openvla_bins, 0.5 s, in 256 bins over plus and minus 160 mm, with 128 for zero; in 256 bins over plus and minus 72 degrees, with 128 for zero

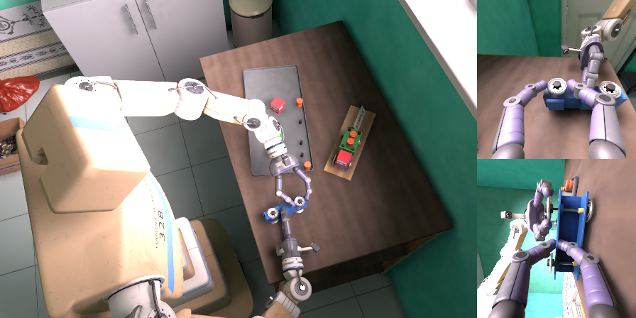R 139 163 1251, -11 -89 44, 9 43 90, 0, tips 0 -6 145, 0 7 146. L 187 123 1244, 42 91 -5, -90 41 -12, 31, tips 0 25 146, 0 -23 147. Base. Camera 1257, -6 -43 -90

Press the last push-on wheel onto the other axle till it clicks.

128 128 128 128 128 128 0 128 128 128 128 128 128 128 129 130 128 128 128 33 128 128 128 128 128 128 128 128 128
